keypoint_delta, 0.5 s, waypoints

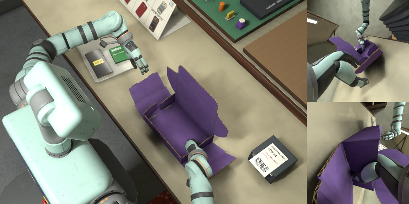R 171 1295 597, 52 76 39, -57 -3 82, 0, tips 11 32 104, 17 41 105, 5 42 104. L -55 1210 896, 26 93 -27, -60 37 71, 44, tips 13 -11 104, 18 -68 105, 3 -68 105. Base. Camera 1312, 0 85 52, 100 0 0

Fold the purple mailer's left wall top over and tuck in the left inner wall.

R501509501501501501501501501t506529485i499480489m499492496 L517539501499501493501493486t500500500i500499500m500500500 B500500500
